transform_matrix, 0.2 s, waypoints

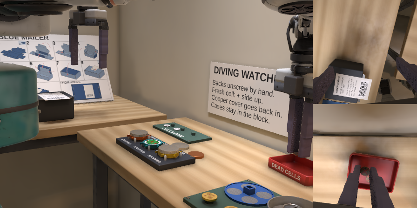R 532 -437 47, 2 -1 -100, -46 -89 0, 20. L 526 234 180, 0 0 -100, 0 -100 0, 128. Base. Camera -191 -619 277, 77 61 -20, 62 -78 3
right matrix: 0.890 -0.456 0.022 0.532 -0.456 -0.890 -0.006 -0.437 0.022 -0.005 -1.000 0.047; gripper: 0.020
left matrix: 1.000 0.002 -0.001 0.526 0.002 -1.000 0.000 0.234 -0.001 0.000 -1.000 0.180; gripper: 0.128
base: 0.000 0.000 0.000

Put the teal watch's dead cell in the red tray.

right matrix: 0.890 -0.456 0.022 0.531 -0.456 -0.890 -0.006 -0.436 0.022 -0.005 -1.000 0.041; gripper: 0.018
left matrix: 1.000 0.002 -0.001 0.526 0.002 -1.000 -0.001 0.234 -0.001 0.001 -1.000 0.180
